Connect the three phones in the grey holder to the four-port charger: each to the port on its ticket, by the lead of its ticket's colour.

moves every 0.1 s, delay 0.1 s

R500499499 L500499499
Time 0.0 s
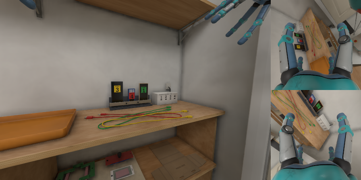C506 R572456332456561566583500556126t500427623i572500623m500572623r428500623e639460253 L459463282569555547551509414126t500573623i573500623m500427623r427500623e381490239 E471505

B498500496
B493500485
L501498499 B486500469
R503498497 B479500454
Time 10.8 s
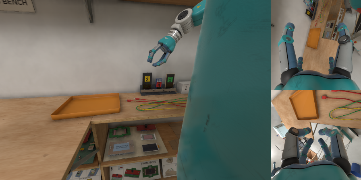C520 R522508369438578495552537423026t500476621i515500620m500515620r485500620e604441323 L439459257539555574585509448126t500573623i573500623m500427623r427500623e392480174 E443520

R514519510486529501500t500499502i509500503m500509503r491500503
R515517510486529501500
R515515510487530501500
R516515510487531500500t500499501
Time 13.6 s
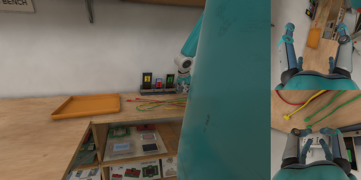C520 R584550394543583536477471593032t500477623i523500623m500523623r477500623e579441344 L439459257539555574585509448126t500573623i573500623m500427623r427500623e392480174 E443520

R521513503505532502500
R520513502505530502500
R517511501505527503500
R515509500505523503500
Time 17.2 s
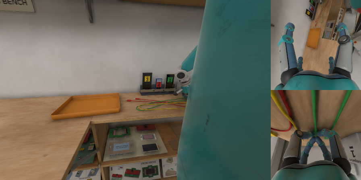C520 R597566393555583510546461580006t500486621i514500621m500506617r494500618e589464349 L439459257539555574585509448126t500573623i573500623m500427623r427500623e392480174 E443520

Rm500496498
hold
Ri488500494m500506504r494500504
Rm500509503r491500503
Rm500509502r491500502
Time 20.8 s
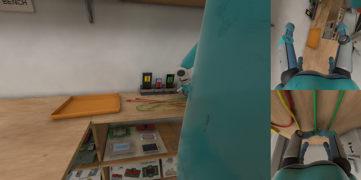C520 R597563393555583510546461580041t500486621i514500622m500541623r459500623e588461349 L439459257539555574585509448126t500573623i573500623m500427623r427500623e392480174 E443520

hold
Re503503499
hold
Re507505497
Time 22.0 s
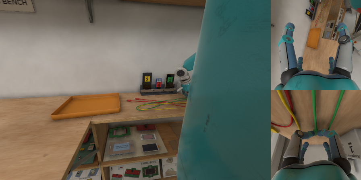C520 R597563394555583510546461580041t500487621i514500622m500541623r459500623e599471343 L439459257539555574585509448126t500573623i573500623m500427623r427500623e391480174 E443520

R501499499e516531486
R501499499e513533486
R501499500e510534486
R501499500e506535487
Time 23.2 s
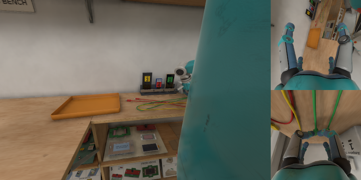C520 R597559394555583510546460580041t500487621i514500622m500541623r459500623e609495332 L439459257539555574585509448126t500573623i573500623m500427623r427500623e391480174 E443520

R497479501510507504500
R497482501514509506500
R496483502515509506500
R495482503514509507500
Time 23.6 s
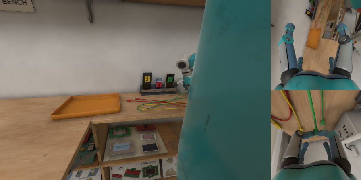C520 R595551395550585518557452567041t500487621i514500622m500541623r459500623e612493329 L439459257539555574585509448126t500573623i573500623m500427623r427500623e391480174 E443520

R494482503514509508500
R494483503514509508500
R494483503514510508500
R493483504513510509500
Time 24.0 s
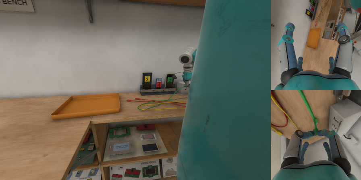C520 R592543396543585530571447547041t500487621i514500622m500541623r459500623e614496324 L439459257539555574585509448126t500573623i573500623m500427623r427500623e391480174 E443520

R493483505513509509500
R492484505513509510500
R492484505513509510500
R492484506512509510500
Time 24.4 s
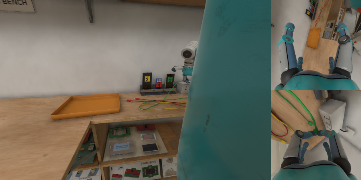C520 R588536399536584541584452525041t500487621i514500622m500541623r459500623e615500321 L439459257539555574585509448126t500573623i573500623m500427623r427500623e391480174 E443520

R492485506511509511500
R491486506511509512500
R491486507511509512500
R492487508511508512500e495511499
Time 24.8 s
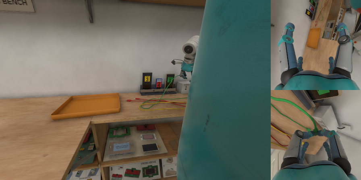C520 R584530402528581551593464505041t500487621i514500622m500541623r459500623e613506320 L439459257539555574585509448126t500573623i573500623m500427623r427500623e391480174 E443520

R492488508511508513500e495511499
R491488508510508513500e493513500
R491489508510508514500e491514501
R492490509510508514500e491514501
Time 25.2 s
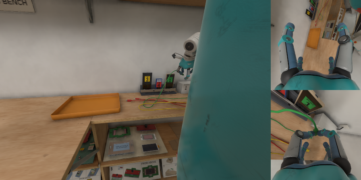C520 R580525406519577561598484489041t500487621i514500622m500541623r459500623e610511320 L439459257539555574585509448126t500573623i573500623m500427623r427500623e391480174 E443520

R493491509509508514500e490514501
R492491510509508515500e489514502
R492493510508507515500
R493494511508507515500
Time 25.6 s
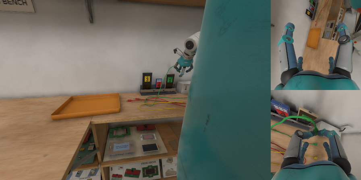C520 R576521411510572569597509476041t500487621i514500622m500541623r459500623e606517321 L439459257539555574585509448126t500573623i573500623m500427623r427500623e391480174 E443520

R493495511508507516500
R494496512507506516500
R495497512507506516500
R495499512506506516500
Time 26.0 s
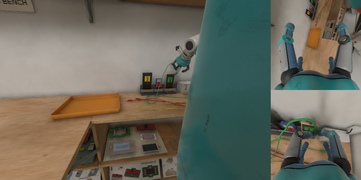C520 R572519416501565576589535469041t500487621i514500622m500541623r459500623e600524322 L439459257539555574585509448126t500573623i573500623m500427623r427500623e391480174 E443520

R495500512506505515500e487512500
R496501512505504513500
R497502512504503511500
R497504514502502507500
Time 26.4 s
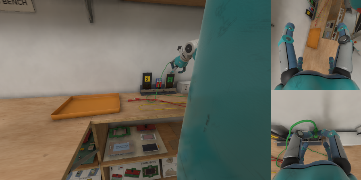C520 R570520422493558581576555467041t500487621i514500622m500541623r459500623e594530322 L439459257539555574585509448126t500573623i573500623m500427623r427500623e391480174 E443520

R497505516
R498502511
R499500503
hold
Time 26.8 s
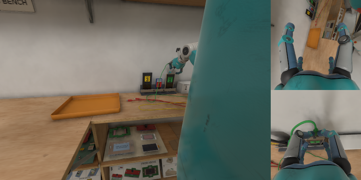C520 R569522427492557582574559466041t500487621i514500622m500541623r459500623e590531325 L439459257539555574585509448126t500573623i573500623m500427623r427500623e392480174 E443520

hold
hold
R500499500500503500500
R499498499501507500500
R498498499502510500500e484509502
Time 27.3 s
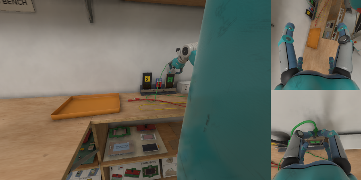C520 R569522427493557582573558465041t500487621i514500622m500541623r459500623e589531325 L439459257539555574585509448126t500573623i573500623m500427623r427500623e391480174 E443520

R497498499503512499500e475514503
R496498499503513499500e469516503
R497498499503512500500e467515503
R497498499503511500500e467513502
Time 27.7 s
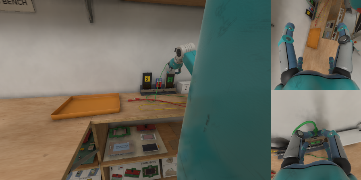C520 R568521427508554584567560455041t500487621i514500622m500541623r459500623e579536326 L439459257539555574585509448126t500573623i573500623m500427623r427500623e391480174 E443520

R498499499503510500500e470510501
R498499499503508500500e475508500
R499498499502506500500
Re490503500
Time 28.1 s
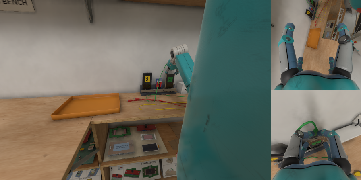C520 R567521427520550584560562449041t500487621i515500622m500541623r459500623e566541327 L439459257539555574585509448126t500573623i573500623m500427623r427500623e392480174 E443520

hold
hold
hold
R500502499
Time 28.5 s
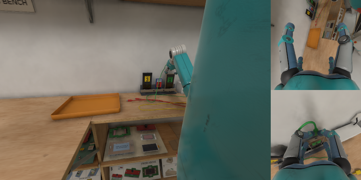C520 R566520426522549584558562448041t500487621i515500622m500541623r459500623e564541327 L439459257539555574585509448126t500573623i573500623m500427623r427500623e392480174 E443520

R500505498500500501500e491505495
R501506498e487506495
R500506498501500501500e489505495
R501506499i492500497r497500501e494504496
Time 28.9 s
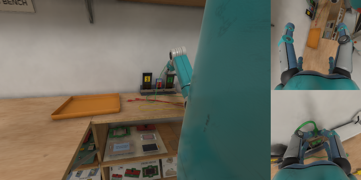C520 R566523426522549584558563448041t500487621i515500622m500541623r461500623e561543326 L439459257539555574585509448126t500573623i573500623m500427623r427500623e392480174 E443520

R501505500i492500496
R501505501r494500501
R500504501t500504498r495500500
R500502499t500502499i490500495r499500500
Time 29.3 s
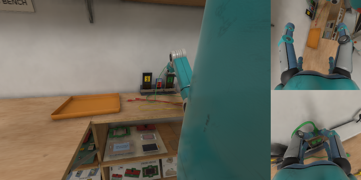C520 R566525426522549585557564449038t500490620i516500623m500541623r457500623e559544324 L439459257539555574585509448126t500573623i573500623m500427623r427500623e391480174 E443520

R500502499i489501494r501500500
R501504500
R501507500
R500508500
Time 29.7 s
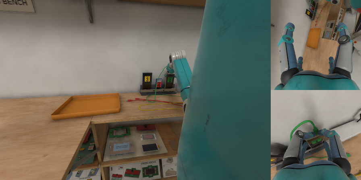C520 R566526426522548585557564449038t500489620i516500623m500541623r457500623e559545324 L439459257539555574585509448126t500573623i573500623m500427623r427500623e392480174 E443520

R500507500e492502498
R500505500e489502499
Re490501500
hold
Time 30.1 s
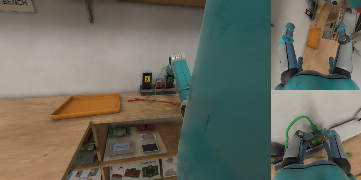C520 R566528426522548585557564449038t500490620i516500623m500541623r457500623e556546323 L439459257539555574585509448126t500573623i573500623m500427623r427500623e392480174 E443520

hold
R501501499499500500500
hold
R500500500
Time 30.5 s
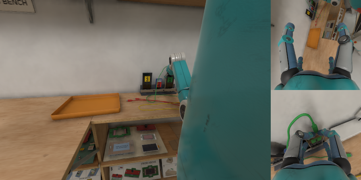C520 R566529426522549585558564449038t500490620i516500623m500541623r457500623e555546323 L439459257539555574585509448126t500573623i573500623m500427623r427500623e391480174 E443520

hold
hold
hold
R501500500
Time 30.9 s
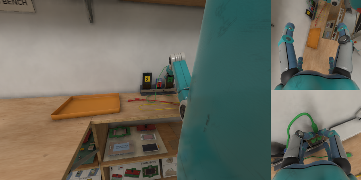C520 R566529426522549584557563448038t500489620i516500622m500541623r457500623e555546323 L439459257539555574585509448126t500573623i573500623m500427623r427500623e392480174 E443520

R501502500
hold
R501501500r501500500
hold
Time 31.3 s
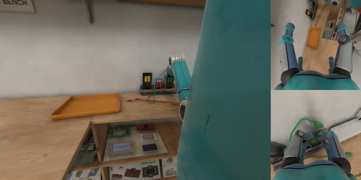C520 R566530426522549585558564448038t500490620i507500618m500541623r457500623e555546322 L439459257539555574585509448126t500573623i573500623m500427623r427500623e392480174 E443520

hold
hold
hold
R501499500
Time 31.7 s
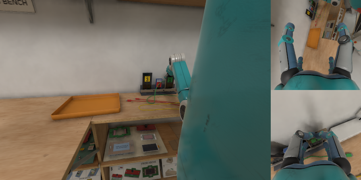C520 R566530426522549585557564449038t500490620i506500618m500541623r458500623e555546322 L439459257539555574585509448126t500573623i573500623m500427623r427500623e392480174 E443520

hold
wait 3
R496497489t500493503i517500505m500494500r506500499
R491494479499499499500m500488500r512500499
R489493478496492492500i515500505r512500500
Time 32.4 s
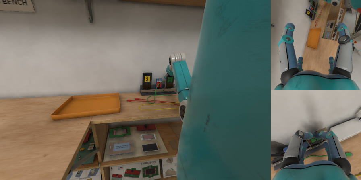C520 R566529424522549584557563448038t500489620i508500618m500541623r459500623e554547321 L439459257539555574585509448126t500573623i573500623m500427623r427500623e391480174 E443520

R488496482491485484500m500488500r512500500e522500495
R488498484488481480500t500495500i502500500m500495500r505500500e529496499
R486498483488479478500t500493500i501500500m500493500r507500500e528494501
R483498482489478478500e526493501
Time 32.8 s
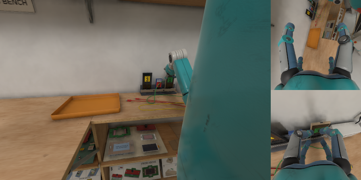C520 R560528415516555582578544455032t500482623i522500623m500528623r472500623e562547318 L439459257539555574585509448126t500573623i573500623m500427623r427500623e391480174 E443520

R481499481489477479500e525492502
R479499481490476480500e523491504
R478500480490476480500e521490505
R476501479491475481500e519489505
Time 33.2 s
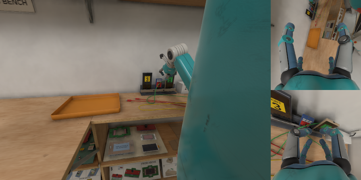C520 R551528407508563577598508483034t500477623i523500623m500524623r476500623e573544319 L439459257539555574585509448126t500573623i573500623m500427623r427500623e391480174 E443520

R475501479491474482500
R474502478492473482500
R473502478493473482500
R472502477494473483500
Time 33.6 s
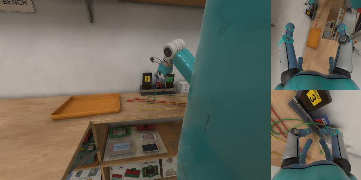C520 R540530397499572570595479523034t500476623i523500623m500523623r476500623e580539322 L439459257539555574585509448126t500573623i573500623m500427623r427500623e391480174 E443520

R471502477495472484500
R470503477495471484500e507487512
R469504477496471485500e506484515
R469504477497471486500e511475520
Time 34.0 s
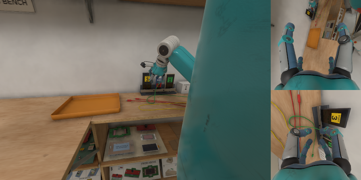C520 R527532386491578562568460561034t500476623i523500623m500523623r476500623e583534327 L439459257539555574585509448126t500573623i573500623m500427623r427500623e391480174 E443520

R468504477497470487500e513465525
R469505476497469487500e505470523
R469505476498469488500e494482518
R468505477499469489500e488488516
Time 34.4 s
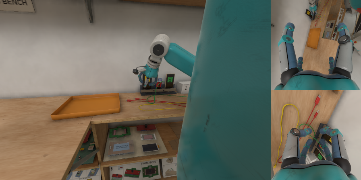C520 R513535376483584552524452585033t500476623i523500623m500523623r476500623e587522337 L439459257539555574585509448126t500573623i573500623m500427623r427500623e391480174 E443520

R468506477500469490500e486490515
R468506477501469491500
R469506478501468492500
R470507479502468492500
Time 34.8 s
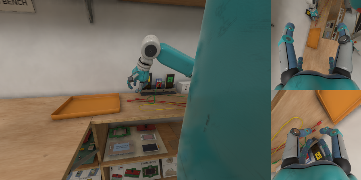C520 R499538365474587542475452584034t500476623i523500623m500523623r476500623e580517344 L439459257539555574585509448126t500573623i573500623m500427623r427500623e391480174 E443520

R470507479502468493500
R471507479503468494500
R472507480504467495500
R473507481504467496500
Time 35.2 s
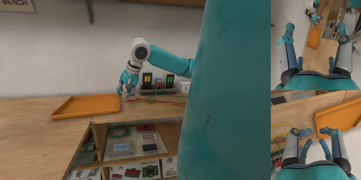C520 R485542356467589531433455559034t500476623i523500623m500523623r476500623e572515349 L439459257539555574585509448126t500573623i573500623m500427623r427500623e392480174 E443520

R474507481505468496500
R475508482506468497500
R476508483506467499500
R478509484506467500500
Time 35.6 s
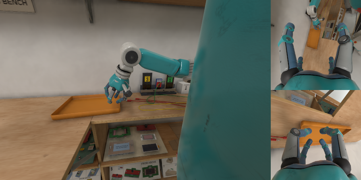C520 R473546347460589519411457515033t500476623i523500623m500523623r476500623e564514351 L439459257539555574585509448126t500573623i573500623m500427623r427500623e392480174 E443520

R479509485507468500500
R480508487508468501500
R482508488508468502500
R485508489509468503500
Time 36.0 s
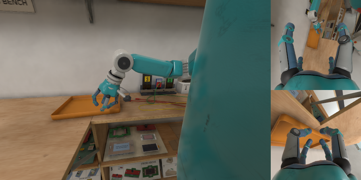C520 R463550340453588507416458466034t500476623i523500623m500523623r476500623e558513353 L439459257539555574585509448126t500573623i573500623m500427623r427500623e392480174 E443520

R487508490509470504500
R489508493508474505500
R492508494506479504500
R493511494504488502500
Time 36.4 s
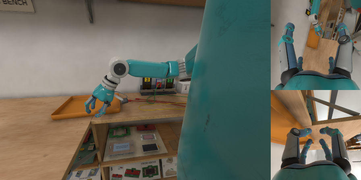C520 R457555336448585495442461428033t500476623i523500623m500523623r476500623e556513354 L439459257539555574585509448126t500573623i573500623m500427623r427500623e392480174 E443520

R493513494
R496509496
hold
hold
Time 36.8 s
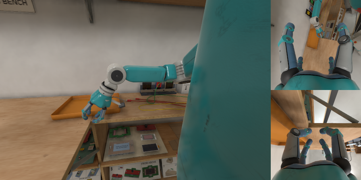C520 R454560334447585493451463421033t500476623i523500623m500523623r476500623e553515353 L439459257539555574585509448126t500573623i573500623m500427623r427500623e392480174 E443520

hold
R508489501
R516481502500501500500
R518482505500506499500
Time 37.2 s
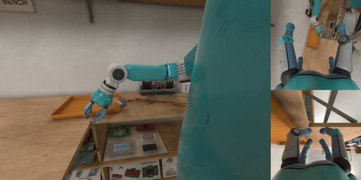C520 R456557334447585493450462422033t500476623i523500623m500523623r476500623e555514353 L439459257539555574585509448126t500573623i573500623m500427623r427500623e392480174 E443520

R517487506499512497500
R518489508499516497500
R520490510499518497500
R522491512499518497500
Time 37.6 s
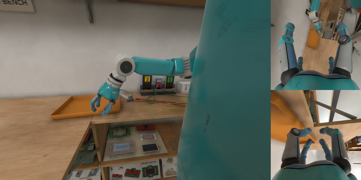C520 R464552338450586502435464433034t500476623i523500623m500523623r476500623e561510354 L439459257539555574585509448126t500573623i573500623m500427623r427500623e392480174 E443520

R523490514500517498500e517495498
R524491515500518499500e519493498
R525492516500518499500e519491498
R526492518500518500500e521489497
